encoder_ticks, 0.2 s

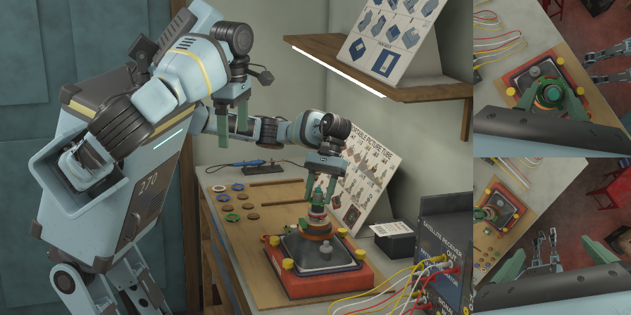R joints 148 37 -84 96 -56 113 -113, 403 -182 526, 0 0 -100, 0 -100 0, 110. L joints 84 40 -51 91 -85 95 -57, 516 179 237, -11 -48 -87, -97 23 0, 51. Torso joints 452. Base. Camera 844 -1352 926, -33 88 -34, 94 34 -2
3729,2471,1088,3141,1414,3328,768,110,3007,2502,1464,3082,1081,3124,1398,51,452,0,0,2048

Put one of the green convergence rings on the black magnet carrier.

3729,2470,1088,3141,1414,3328,768,110,3004,2502,1463,3082,1079,3121,1396,41,452,0,0,2048
